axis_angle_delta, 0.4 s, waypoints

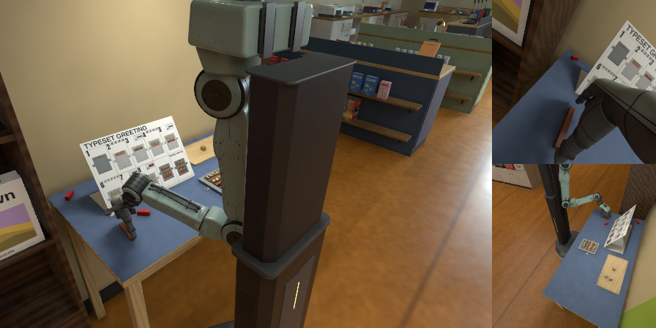R 469 121 44, 2 -1 -100, 99 -12 2, 75, tips 19 -8 149, 19 120 150, 8 52 89, -14 48 79. Base. Camera -408 494 835, 55 -65 -51, -75 -67 4

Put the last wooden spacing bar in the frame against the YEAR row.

position: -0.1 0.1 -2.0; thumb: 0.0 0.0 0.0; index: 0.0 0.0 0.0; middle: 0.0 0.0 0.0; ring: 0.0 0.0 0.0
base: 0.0 0.0 0.0
